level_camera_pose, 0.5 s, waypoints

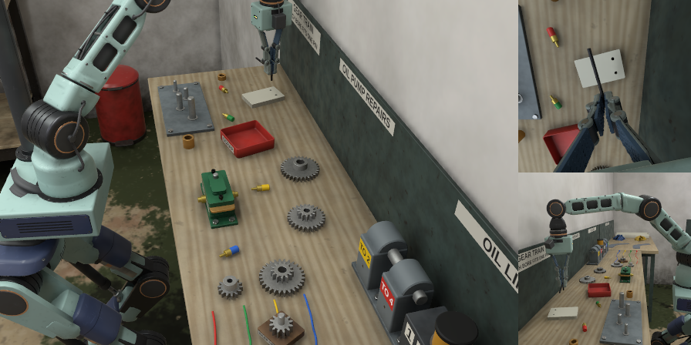R 30 691 1430, -1 100 0, 88 1 47, 4. Base. Camera 814, 0 60 80, 100 0 0
R507673608499600500588501547004 B500500500

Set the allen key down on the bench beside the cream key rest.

R511685618500600500589500546000
